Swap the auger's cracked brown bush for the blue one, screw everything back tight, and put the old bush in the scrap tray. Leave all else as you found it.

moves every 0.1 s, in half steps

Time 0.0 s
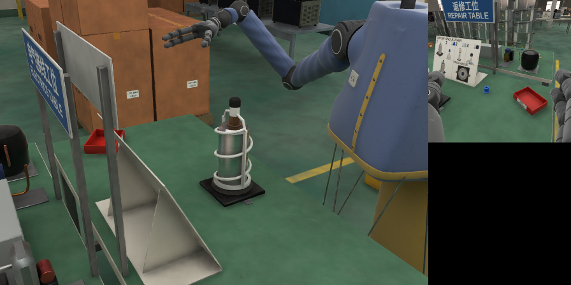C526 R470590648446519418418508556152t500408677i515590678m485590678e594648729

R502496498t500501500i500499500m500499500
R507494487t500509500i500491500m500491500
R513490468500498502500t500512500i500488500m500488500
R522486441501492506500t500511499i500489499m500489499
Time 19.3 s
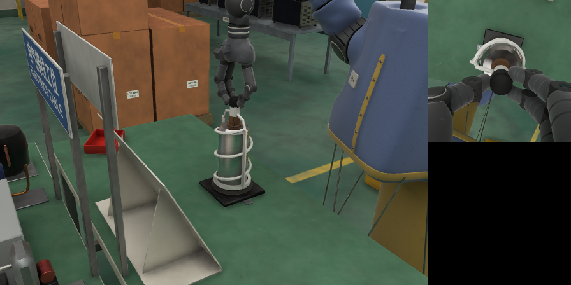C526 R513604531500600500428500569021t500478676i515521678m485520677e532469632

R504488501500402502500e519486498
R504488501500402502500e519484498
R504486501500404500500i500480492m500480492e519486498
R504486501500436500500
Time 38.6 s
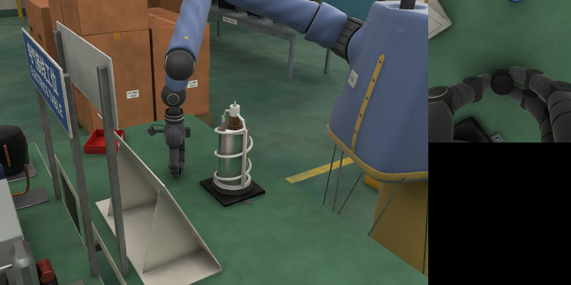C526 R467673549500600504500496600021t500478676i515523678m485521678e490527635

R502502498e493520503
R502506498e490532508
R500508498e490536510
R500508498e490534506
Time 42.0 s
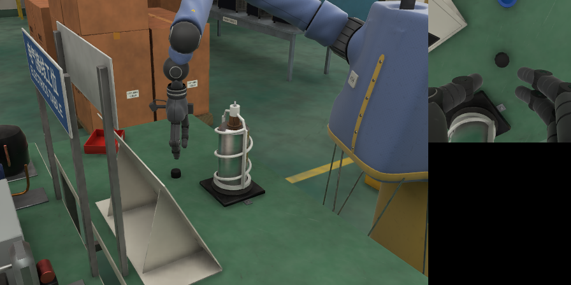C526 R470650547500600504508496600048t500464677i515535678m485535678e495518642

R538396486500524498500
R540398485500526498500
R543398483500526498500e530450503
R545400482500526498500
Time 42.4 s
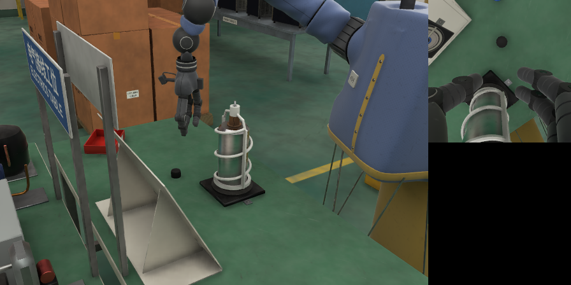C526 R479628545500600503526497597048t500464677i515534678m485535678e502507644

R548400480500526498500
R552404479502526498500
R554406478502526498500e535448492
R564410473500526498500e551428485
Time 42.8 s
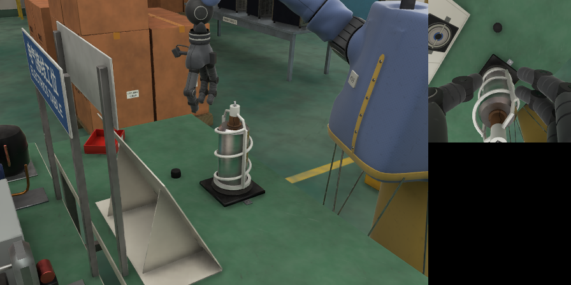C526 R489608541501600504544496590048t500464677i515534678m485535678e509496644

R571418469500526498500e564414480
R577440466500524498500e557426476
R577468466500520498500e531460480
R569504469500514498500e500494482
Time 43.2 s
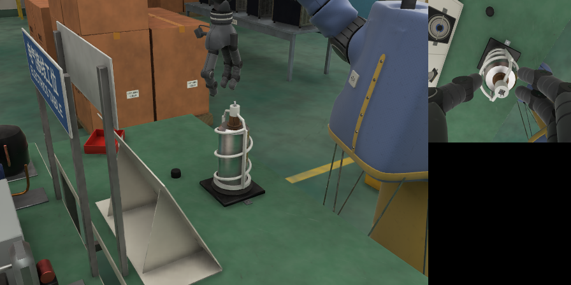C526 R502596536501600504558496581048t500464677i515534678m485535678e521481639

R556532472498510498500e480516481
R537554482e469528483
R519560490500502498500e466534486
R507552495e471532491
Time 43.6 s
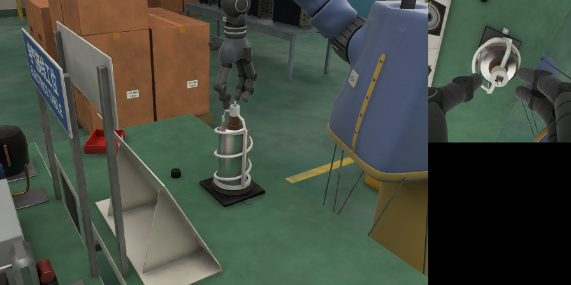C526 R512605531502600504563495578048t500464677i515534678m485535678e516484634

R505538497e478524497
R504518499e489512504
hold
hold
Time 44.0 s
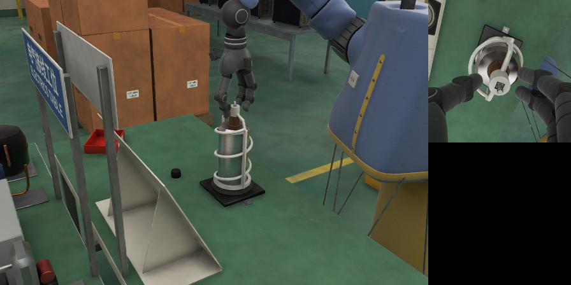C526 R513611531503600504563495578048t500464677i515534678m485535678e514487633

hold
R499498494t500505500i500495500m500496500
R498498491t500512500i500487500m500488500
Rt500512500i500487500m500488500
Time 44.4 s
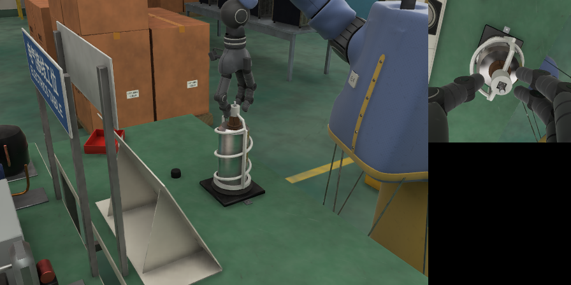C526 R512610530503600504563495578039t500469677i515530678m485531678e513487632

Rt500513500i500487500m500488500
Rt500504499i500497499m500497499
Rt500511495i500491496m500492497
Rt500519491i500485493m500486494
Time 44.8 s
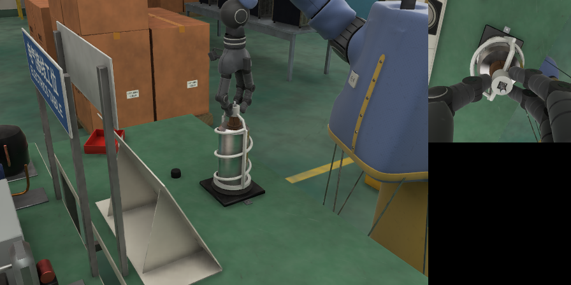C526 R512610530503600504563495578022t500478677i515522679m485522678e513487632

Rt500524489i500481492m500482493
hold
Rt500524489i500479492m500481493
hold
Rt500525489i500478492m500480493
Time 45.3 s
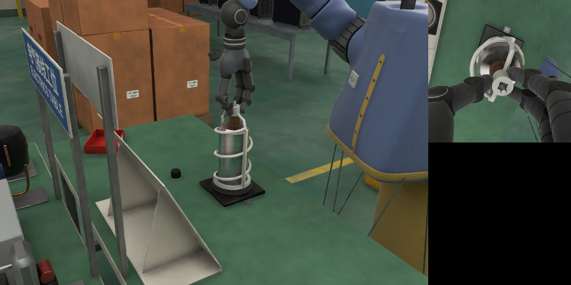C526 R512611530503600504563495578017t500481675i515520677m485520677e513487632

Rt500525488m500480492
Rt500526487i500478491
R502494498m500479492
R502480498
R502464498
R503450497
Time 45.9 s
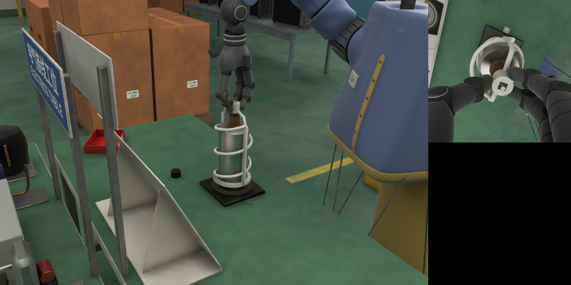C526 R512607530503600504563495578017t500481675i515520677m485519677e515486633

R503438497
R502418498e537464517
R502398498e547456517
R504386499500500500500e554452516
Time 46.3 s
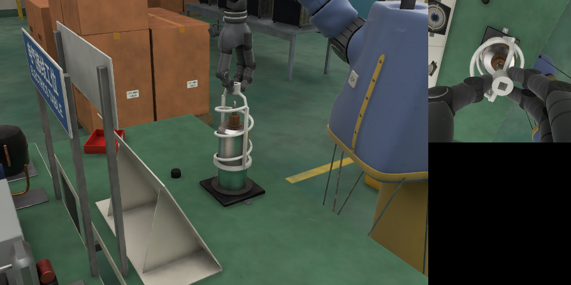C526 R512591530503600504563495578017t500481675i515520677m485519677e523478636

R504386499e555452511
R503386497e556452505
R503384497e558454499
R503384497e561454493
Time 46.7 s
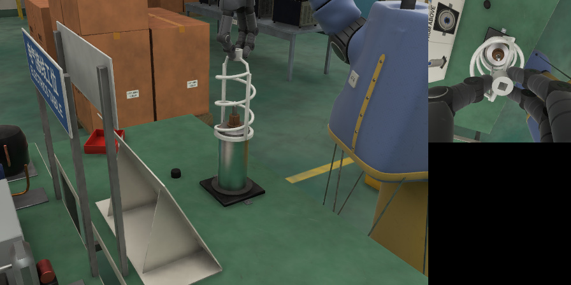C526 R512567530503600503563495578017t500481675i515520677m485519677e535468637

R503386495e562452488
R508388483e562450471
R511396470e564450455
R515420450e570450438
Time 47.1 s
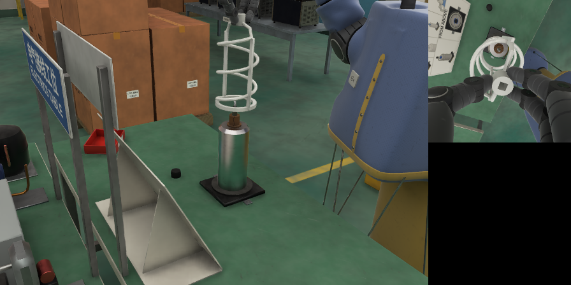C526 R513544527503600503563495577017t500481675i515520677m485519677e549457632

R520448431500498500500e574452429
R525486416e546470426
R525518407e498496430
R519550410e454520440
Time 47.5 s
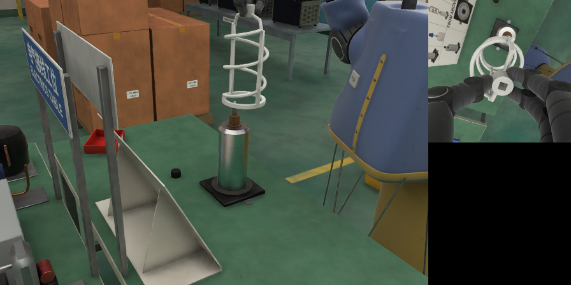C526 R518539511503600504562495578017t500481675i515520677m485519677e558451615

R512574419e434532448
R510588428
R511592435
R510594439
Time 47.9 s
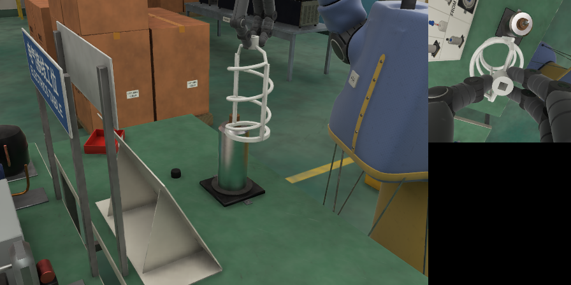C526 R520557495503600504562495578016t500481675i515520677m485519677e545457604

R507598442
R504602448e438550449
R503604451e444550450
R502606453
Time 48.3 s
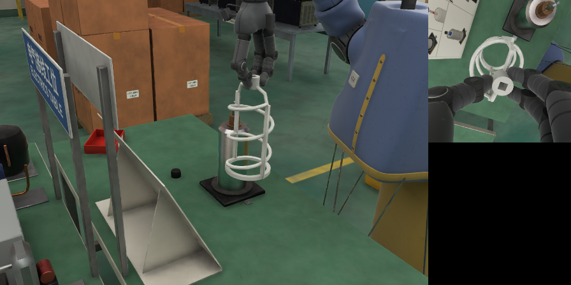C526 R520578484503600504562494578016t500481675i515520677m485519677e534467592

R502604457
R503608462
R502606466
R503600476500500502500e458552458
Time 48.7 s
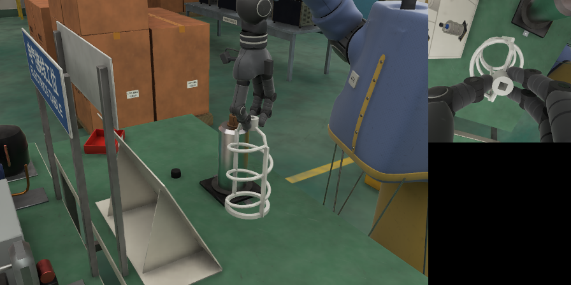C526 R520601476504600504562495578016t500481675i515520677m485519677e522479581

R503588488e466544468
R505566495e471536481
R502544498e477528491
R502528500e485520494
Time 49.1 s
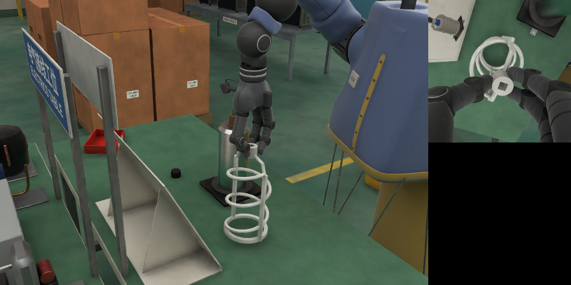C526 R520616474503600504562495578016t500481675i515520677m485519677e517486576

R502520500e489516495
R502510498e493510496
R502502498
hold
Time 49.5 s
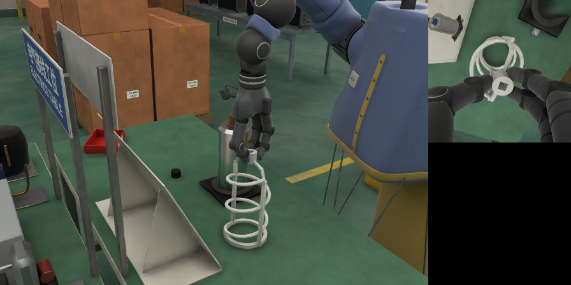C526 R520619474503600504562495578016t500481675i515520677m485519677e516488575

hold
R502500500
R502504500
R502510498
R502496498
hold
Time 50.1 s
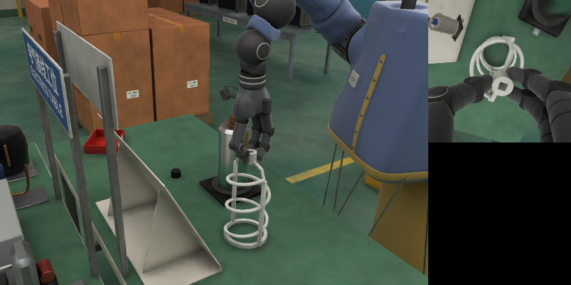C526 R520619474503600504562495578016t500481675i515519677m485519677e516488575

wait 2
Rt500525488m500479491
hold
R502500498t500513495i500488496m500489496
Rt500501500i500499500m500500501
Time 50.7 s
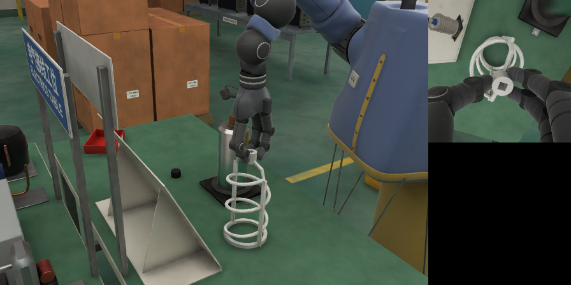C526 R520620474503600504562495578017t500480675i515519677m485519677e516488575

Rt500499500i500501500m500501500
Rt500498500i500503500m500503500
Rt500497500i500504500m500504500
Rt500492500i500509500m500509500
Rt500488500i500511500m500511500
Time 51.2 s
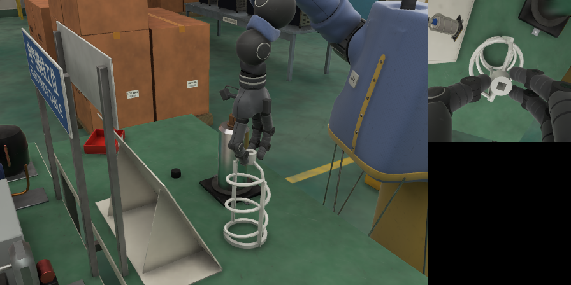C526 R520620474503600504562495578027t500475676i515524678m485525678e515488575

Rt500487500m500508500
Rt500494500
Rt500499500
hold
hold
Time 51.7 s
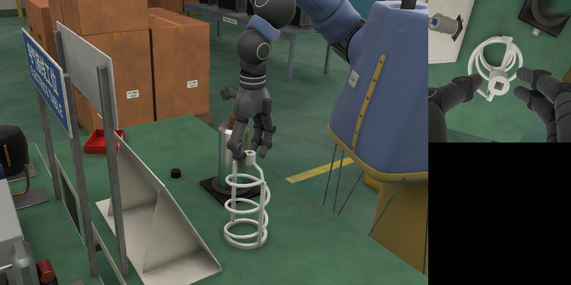C526 R520620474503600504562495578046t500465676i515533678m485532678e515488575

R502478500
R502452500500498500500
R503422505500494500500
R504406511500488502500
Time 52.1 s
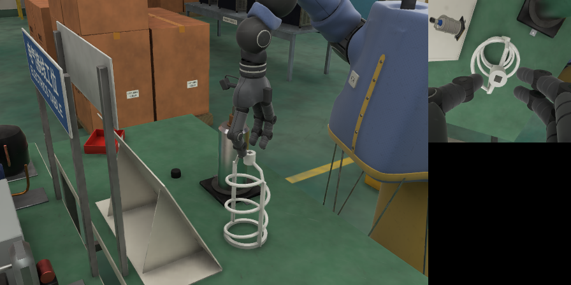C526 R520611475503600503561496579045t500465676i515533678m485532678e519484578

R501394523497476505500e550436548
R500396537494466509500t500501501e557432564
R495404556495458511500e556436580
R494414570495454511500e551444592
